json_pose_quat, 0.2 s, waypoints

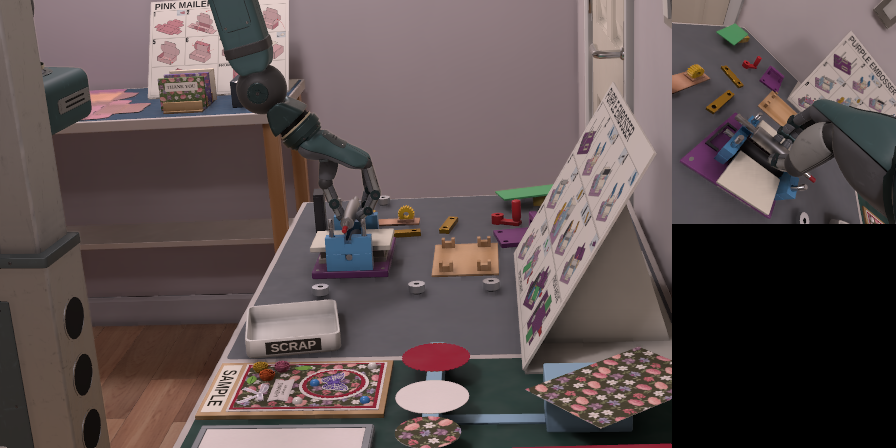R 129 -511 87, 2 -3 -100, 8 -100 3, 15, tips 15 30 124, 24 60 125, 6 59 125. Base. Camera -1505 -867 591, 93 22 -30, 20 -98 -8
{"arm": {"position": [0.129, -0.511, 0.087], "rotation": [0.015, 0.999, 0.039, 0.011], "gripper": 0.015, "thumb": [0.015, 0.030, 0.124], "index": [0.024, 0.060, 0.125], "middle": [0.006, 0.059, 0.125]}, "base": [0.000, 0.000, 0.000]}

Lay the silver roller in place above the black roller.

{"arm": {"position": [0.128, -0.512, 0.083], "gripper": 0.000, "thumb": [0.018, 0.055, 0.115], "index": [0.022, 0.047, 0.121], "middle": [0.005, 0.047, 0.120]}}
